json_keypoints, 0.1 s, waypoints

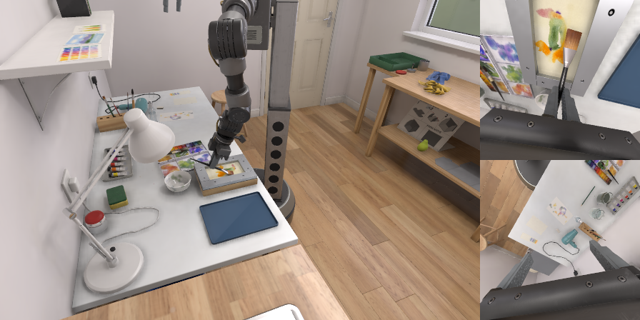R 451 -108 566, 15 6 -99, 24 97 10, 110. L 155 566 105, 39 1 -92, -34 93 -13, 9. Base. Camera -41 1458 769, 8 -81 -58, -100 -9 0
{"right": {"points": [433.0, -115.4, 684.9, 435.3, -170.8, 560.2, 466.4, -45.2, 572.7]}, "left": {"points": [109.1, 564.8, 215.3, 150.5, 579.9, 102.7, 160.2, 553.0, 106.3]}, "base": [0.0, 0.0, 0.000]}

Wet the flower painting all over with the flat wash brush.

{"right": {"points": [433.2, -115.7, 684.9, 435.7, -171.0, 560.2, 465.7, -45.2, 572.7]}, "left": {"points": [159.1, 587.1, 214.9, 206.3, 600.4, 104.9, 213.0, 581.7, 107.3]}, "base": [0.0, 0.1, 0.000]}
